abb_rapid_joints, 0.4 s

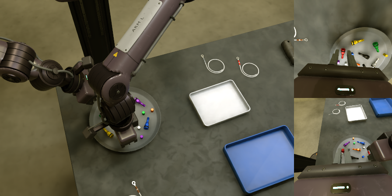R joints 102 53 -124 121 -22 14 -112, 403 -24 113, 0 73 -68, 100 0 0, 9. L joints 98 -5 -122 65 -63 21 -101, 534 -32 38, 0 0 -100, -99 -11 0, 26. Torso joints 725. Base. Camera 837 -70 824, -45 17 -88, 32 95 1
T_ROB_R: MoveAbsJ [101.9,52.6,-124.5,120.6,-21.6,13.8,-112.4], vmax, fine, tool0;
T_ROB_R: g_MoveTo 8.8;
T_ROB_L: MoveAbsJ [97.8,-4.9,-122.4,64.6,-62.6,20.7,-101.1], vmax, fine, tool0;
T_ROB_L: g_MoveTo 26.2;
Set_torso [724.6];
Set_base [0.0,0.0,0.0];

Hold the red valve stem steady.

T_ROB_R: g_MoveTo 0.0;
T_ROB_L: MoveAbsJ [95.6,-5.7,-123.6,62.9,-61.2,19.9,-101.4], vmax, fine, tool0;
Set_base [0.1,0.0,0.0];
